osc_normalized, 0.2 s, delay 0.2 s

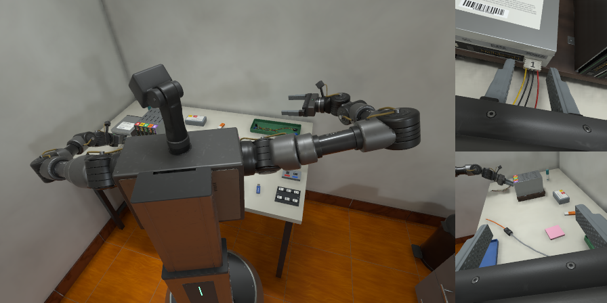R 409 -427 354, 48 86 -19, 88 -47 7, 110. L 687 448 55, 75 -32 -58, -39 -92 1, 43. Base. Camera -500 -124 910, 75 -2 -66, -8 -100 -6

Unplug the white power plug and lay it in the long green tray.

[0.000, 0.000, 0.000, 0.000, 0.000, 0.000, -1.00, 0.000, 0.000, 0.000, 0.000, 0.000, 0.000, 0.22, 0.000, 0.000, 0.000]
